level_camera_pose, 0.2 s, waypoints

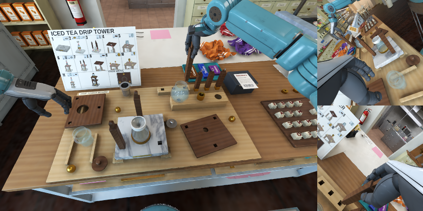R 139 323 546, 0 100 0, -22 0 98, 16, tips 15 30 124, 24 61 125, 7 61 125. L -339 377 279, 0 100 0, -93 0 -36, 39, tips 15 -20 124, 24 -74 125, 6 -74 126. Base. Camera 1320, 0 78 63, 100 0 0
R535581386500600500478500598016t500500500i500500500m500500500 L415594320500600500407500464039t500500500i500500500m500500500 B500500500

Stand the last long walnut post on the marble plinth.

R534572384500600500469500595002t503523492i498487496m499487494
